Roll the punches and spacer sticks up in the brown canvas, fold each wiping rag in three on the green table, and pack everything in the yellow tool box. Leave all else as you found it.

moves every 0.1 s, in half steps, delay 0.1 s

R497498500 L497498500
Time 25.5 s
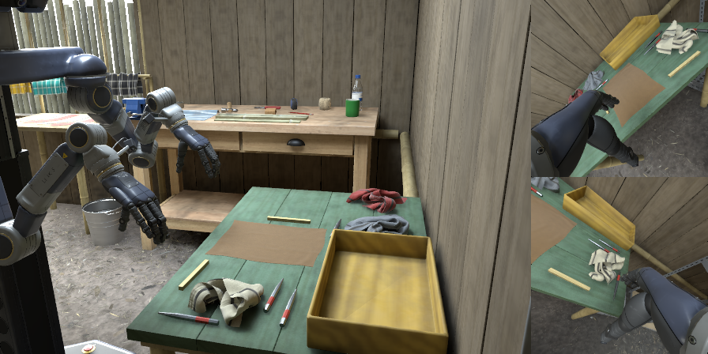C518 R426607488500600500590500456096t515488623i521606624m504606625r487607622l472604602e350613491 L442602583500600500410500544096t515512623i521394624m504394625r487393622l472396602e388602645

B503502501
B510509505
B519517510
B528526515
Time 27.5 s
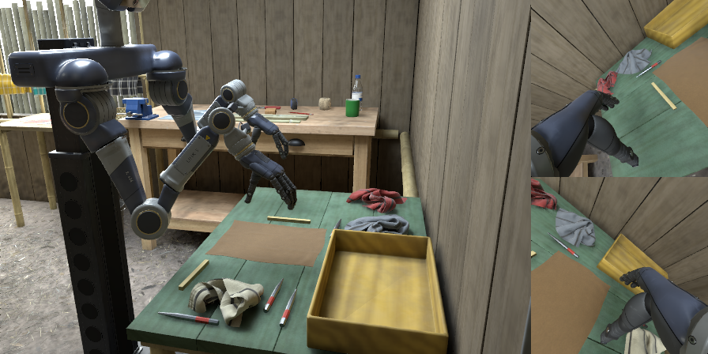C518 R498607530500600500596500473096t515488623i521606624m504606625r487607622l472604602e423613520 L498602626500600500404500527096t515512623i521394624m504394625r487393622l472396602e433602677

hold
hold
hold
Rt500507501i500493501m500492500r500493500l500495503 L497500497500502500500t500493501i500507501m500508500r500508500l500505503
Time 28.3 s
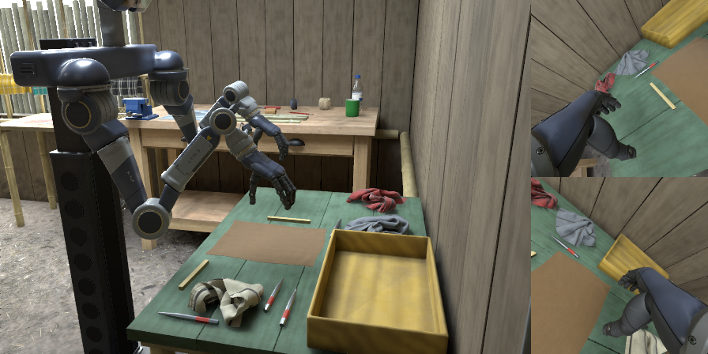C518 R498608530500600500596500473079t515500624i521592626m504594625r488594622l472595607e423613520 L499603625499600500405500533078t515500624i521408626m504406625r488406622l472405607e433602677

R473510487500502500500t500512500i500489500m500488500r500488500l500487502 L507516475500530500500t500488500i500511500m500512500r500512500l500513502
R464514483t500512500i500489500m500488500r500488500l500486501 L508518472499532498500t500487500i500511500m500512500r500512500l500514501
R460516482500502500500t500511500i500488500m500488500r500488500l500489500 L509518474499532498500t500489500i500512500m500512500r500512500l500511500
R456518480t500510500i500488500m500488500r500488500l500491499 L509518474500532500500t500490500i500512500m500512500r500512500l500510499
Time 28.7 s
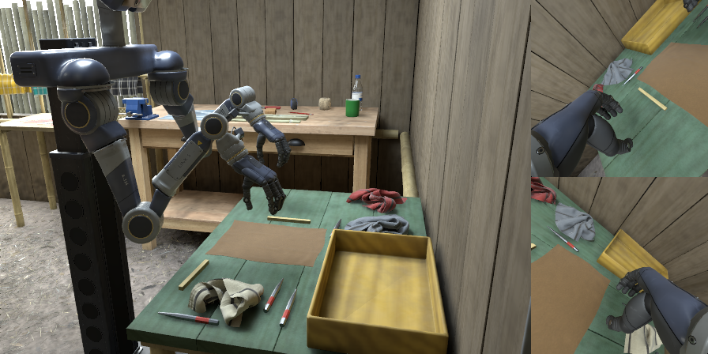C518 R492610527500600500596500472049t515514624i521579626m504579625r488579622l472579610e417616520 L501607619499600499415500553049t515485624i521421626m504421625r488421622l472421610e434602677

R453520480500502500500t500509500i500494500m500495500r500495500l500497500 L507518475502534499500t500491500i500506500m500505500r500505500l500503500
R453520480t500502500i500496500m500495500r500496500l500496500 L509518474500534497500t500498500i500504500m500504500r500504500l500504500e515492505
R455518478500502500500t500503500m500498500r500498500l500497500 L509518474499532498500t500497500m500502500l500502500
R455518478500502500500t500502499i500496499 L509518474500532500500t500498499i500504499
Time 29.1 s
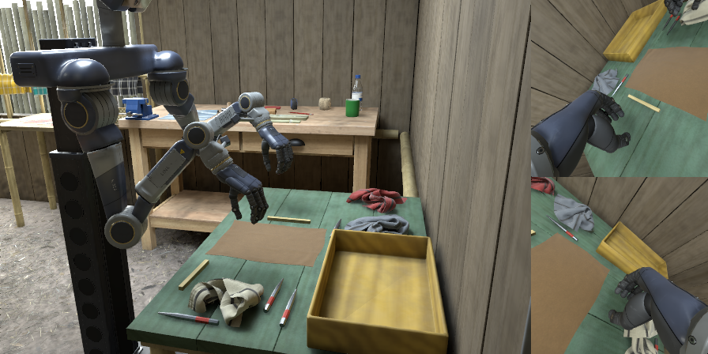C518 R482615523500600500596500471032t515523625i521569626m504570625r488570622l472573609e406619522 L503612614500600500431500573032t515477625i521431626m504430625r488430622l472427609e437601677

R453520480500502500500t501510498i500494499m500497499 L506518473500532500500t501491498i500506499m500503499
R453520480500502500500t500502500i500501500m500499500 L508518472500532500500t500499500i500500499m500501500
R453518480500502500500i500502501 L509518474500532500500i500498501
R455518478500504500500m500501500 L509518474499532498500i500497501
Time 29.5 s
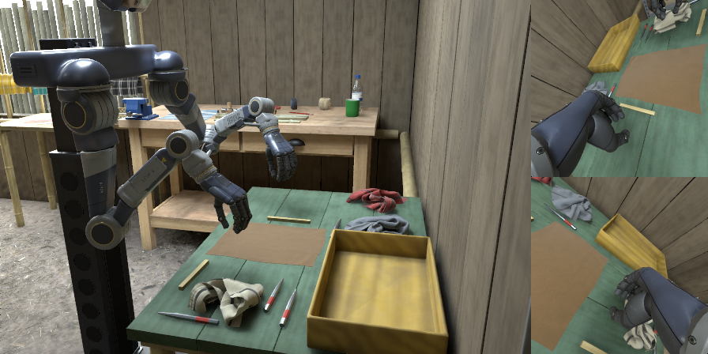C518 R471619518500600500595500469025t515527624i521568625m504568625r488569622l472571609e390621527 L506616607500600500454499589026t515473624i521433625m504432625r488431622l472429609e444599676

R455520478i500501500m500501500 L509518474499532498500
R453520480500502500500t500499500 L507518475500532500500
R453520480500502500500 L507518475500532500500
R455520478 L509518474500532500500
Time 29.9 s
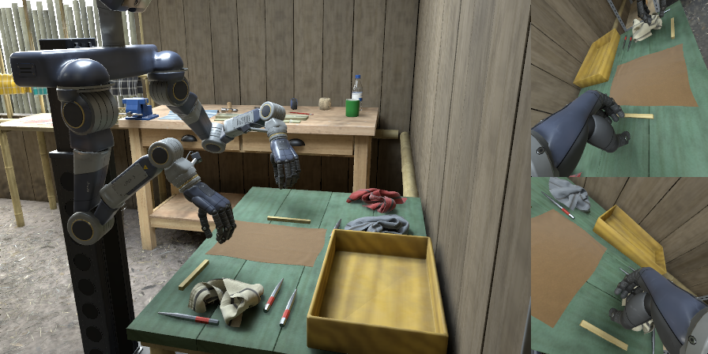C518 R463623514500600500595500467028t515526624i521568625m504568625r488569622l472571609e380620532 L507620603500600500474500597028t515475624i521432626m504432625r488431622l472429609e449598675

R456520480500502500500 L509518474500532500500e536484490
R457520481 L509518474499532498500e536482487
R460524482500502500500 L509518474499532498500
R466528485 L507518475500532500500
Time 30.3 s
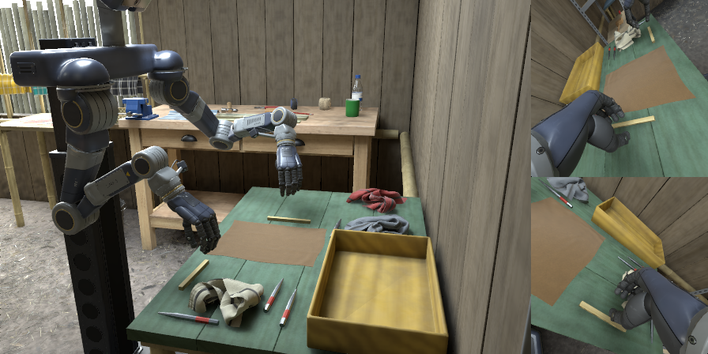C518 R454628510500600500594500466028t515525624i521568625m504568625r488569622l472571609e367616539 L510624597500600500498500600028t515475624i521432626m504432625r488431622l472429609e457594672

R474530488500502500500 L507518475500532500500
R483530493 L509522476500530500500
R490528495 L507530478500526500500
R494522500 L505538485500518500500
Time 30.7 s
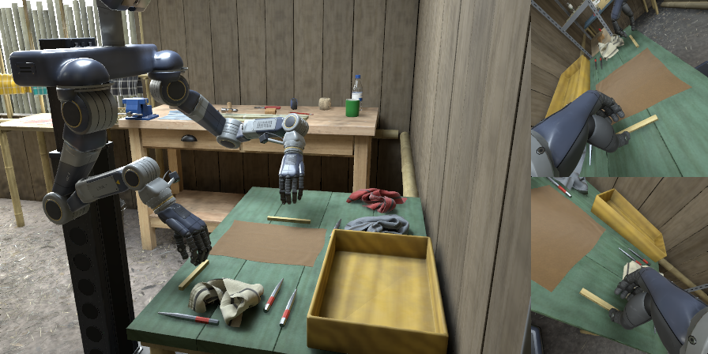C518 R449635508500600500594500465028t515525624i521568625m504568625r488569622l472571609e358611546 L512630591499600500524500597028t515475624i521432626m504432625r488431622l472429609e466592665

R497514500 L501542492500510500500
R497506500 L497530497
R497502500 L497514500
L498504501500500497500
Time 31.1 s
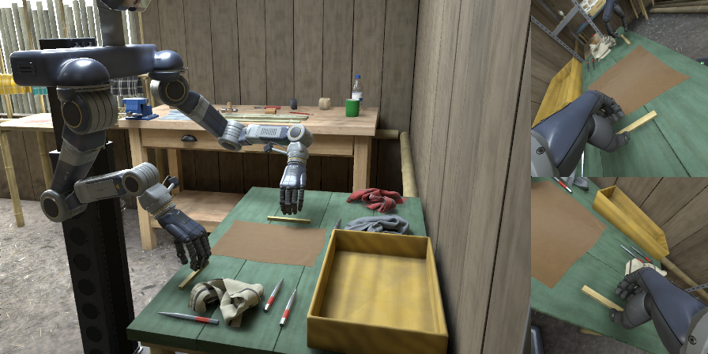C518 R449637508500600500594500465028t515525624i521568625m504568625r488569622l472571609e357610546 L513637590499600500528500596028t515475624i521432626m504432625r488431622l472429609e466593663

hold
L499498498500500500500
hold
hold
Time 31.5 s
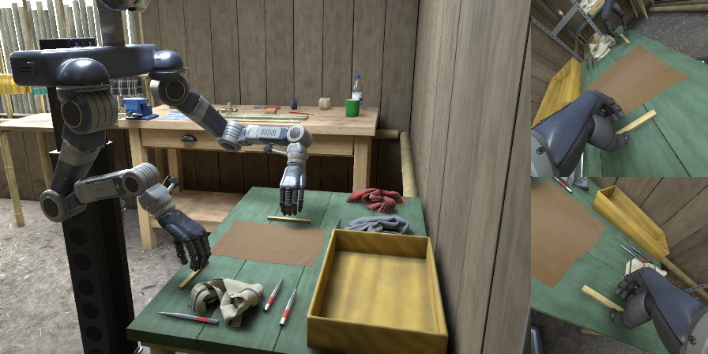C518 R449637508500600500594500465028t515525624i521568625m504568625r488569622l472571609e357610546 L513637590500600500528500596028t515475624i521432626m504432625r488431622l472429609e466593663

hold
hold
L497498500
R496498498
L497498500
R497500500
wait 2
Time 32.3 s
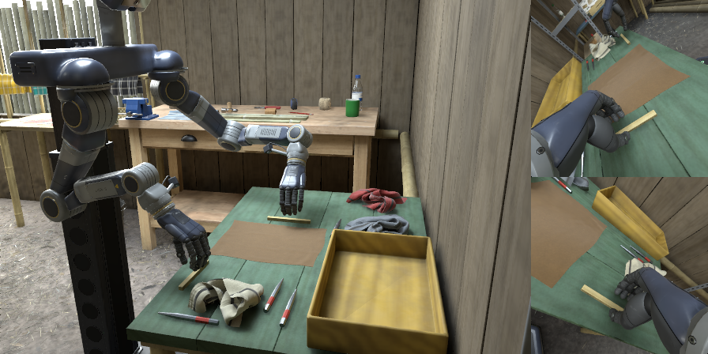C518 R449637508500600500594500465028t515525624i521568625m504568625r488569622l472571609e357610547 L512637590500600500528500596028t515475624i521432626m504432625r488431622l472429609e466593663

hold
L497500500
R497502500 L497502500
R498506501 L497506500
R500510500 L500510500
R500512500 L500510500
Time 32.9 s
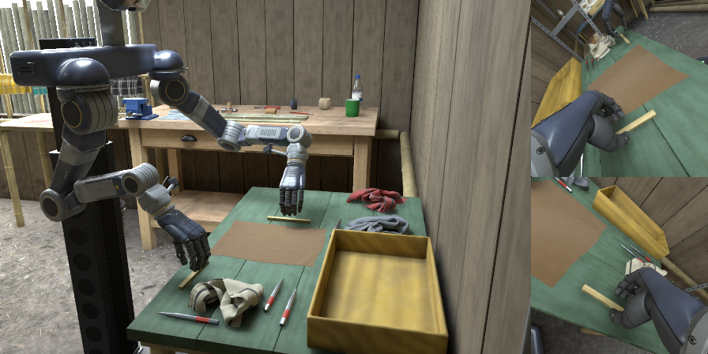C518 R449638508500600500594500465028t515525624i521568625m504568625r488569622l472571609e357610547 L512638590500600500528500596028t515475624i521432626m504432625r488431622l472429609e465594663

R497510500 L497510500
R497510500 L497510500
R499510498 L498510501e503498503
R500510500 L500510500
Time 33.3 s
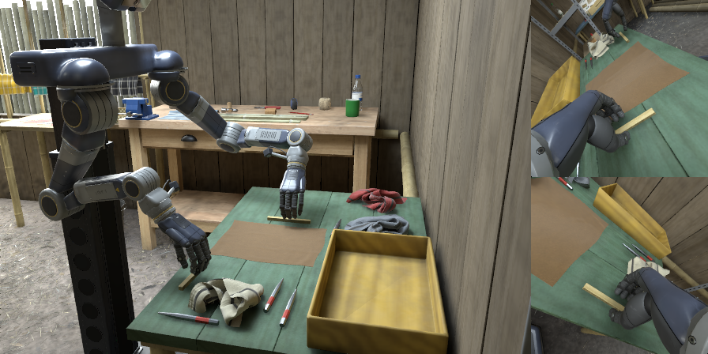C518 R449640508500600500594500465028t515525624i521568625m504568625r488569622l472571609e356610547 L513640590500600500528500596028t515475624i521432626m504432625r488431622l472429609e465595663

R500510500 L500510500
R498512501 L497510500
R498512501 L497510500
R500510500 L497510500
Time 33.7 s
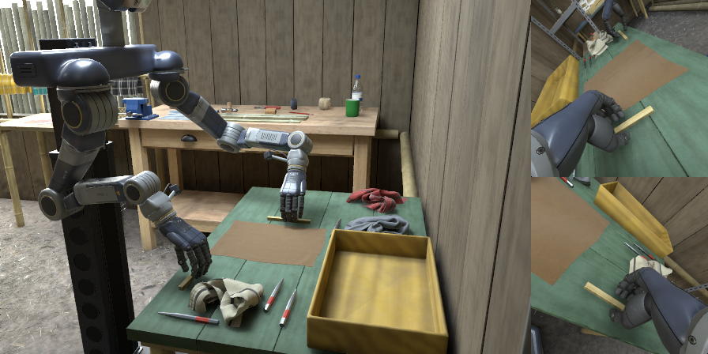C518 R449643508500600500594500465028t515525624i521568625m504568625r488569622l472571609e356610547 L513643590500600500528500596028t515475624i521432626m504432625r488431622l472429609e465595663

R499510498 L499510498
R499510498 L500510500
R497498500 L498498501
Li500499500
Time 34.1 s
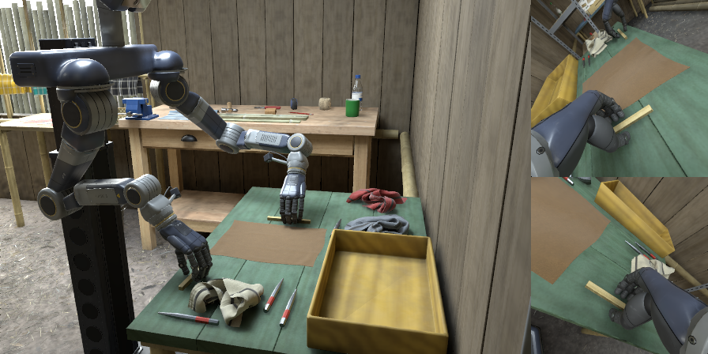C518 R449645508501600500594499465028t515525624i521568625m504568625r488569622l472571609e355609547 L513644590500600500528500596027t515475624i521432626m504432625r488431622l472429609e465595662

hold
hold
hold
hold
Rt500503500i500496500m500497500r500496500l500497500 Lt500497500i500504500m500504500r500504500l500503500
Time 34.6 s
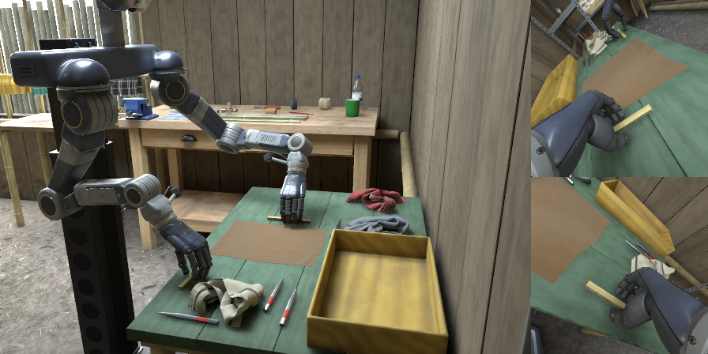C518 R449644508500600500594500465028t515525624i521569625m504568625r488569622l472571609e355609547 L513644590500600500528500596028t515475624i521431626m504432625r488431622l472429609e465595662

Rt500504500i500495500m500495500r500495500l500495500 Lt500495500i500506500m500505500r500505500l500505500
Rt500504500i500495500m500495500r500495500l500495500 Lt500495500m500505500r500505500l500505500
Rt500504500i500495500m500495500r500495500l500495500 Lt500496500i500506500m500505500r500505500l500505500
Rt500504500i500495500m500495500r500495500l500495500 Lt500496500i500506500m500505500r500505500l500505500
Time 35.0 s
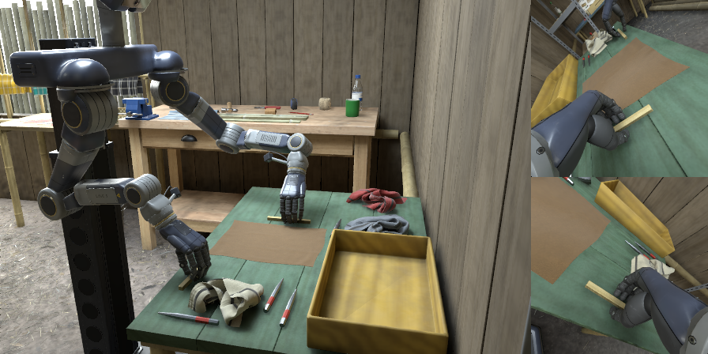C518 R449644508500600500594500465019t515529624i521564625m504564625r488564622l472566609e355609547 L513644590500600500528500596018t515470624i521437626m504437625r488436622l472434609e465595662

Ri500494500m500495500r500495500l500495500 Lt500496500i500506500m500505500r500505500l500505500
Rt500504500i500494500m500495500r500495500l500495500 Lt500496500i500506500m500505500r500505500l500505500
Rt500504500i500494500m500495500r500495500l500495500 Lt500496500i500506500m500505500r500505500l500505500
Rt500499500i500499500m500495500r500494500l500495500 Lt500498499i500503499m500501499r500507500l500508500
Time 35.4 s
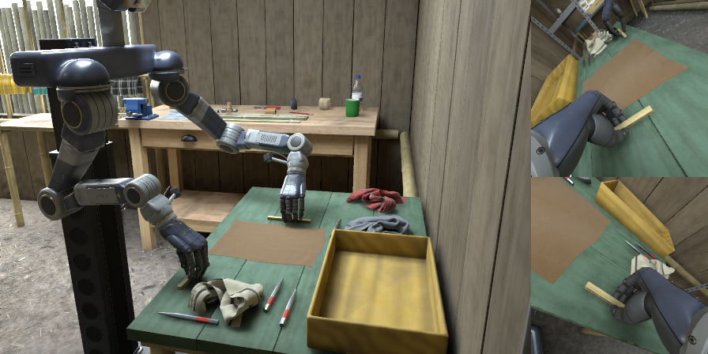C518 R449644508500600500594500465010t515533624i521557626m504558626r488558622l472559609e355609547 L513644590500600500528500596010t515467625i521443626m504443626r488442622l472440609e465595662

Rt500503499i500497499m500499499r500494500l501494500 L498500501t500492498i499504498m500501499
Rt501510497i500495498r500498499 Lt501486495i499506497m500502498r500502499l501504500
Rt501517495i499493497m500499499r500498499 Lt501483495i499507497m500503499r500502499
Ri499492497m500498499 Li500509497m500504499
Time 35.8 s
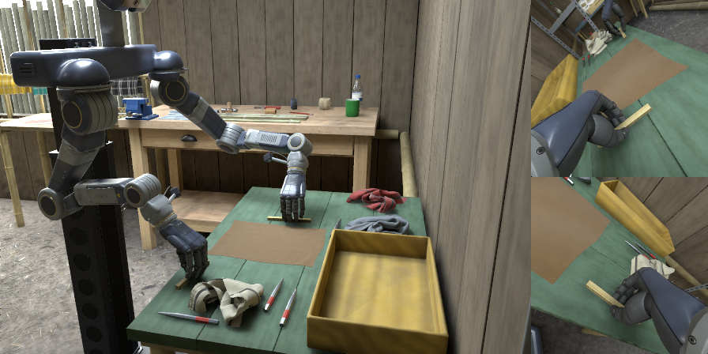C518 R449644508500600500594500465008t516533624i521556626m504556625r487554622l473553609e355609547 L513644590500600500528500596007t516466624i521443626m504444625r487446622l472447609e465595662

Ri499491496m500496498 Ll500501500
Lm500504498
Ri500490497 Li499510496
Rm500497499
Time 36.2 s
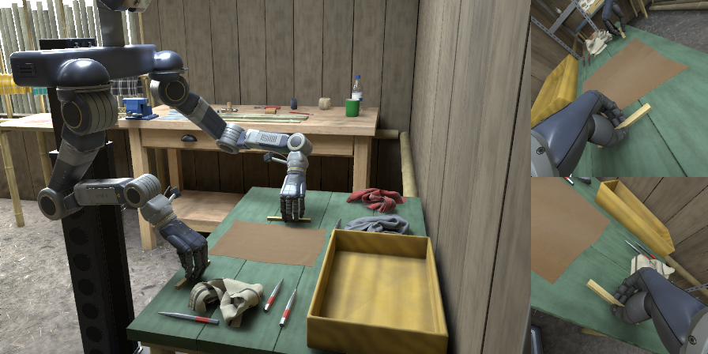C518 R449644508500600500594500465007t516534624i521557625m504556625r487554622l473553609e355609547 L513644590500600500528500596007t516466624i521443626m504444625r487446622l472448609e465595662

hold
hold
hold
L497498500
L497494500
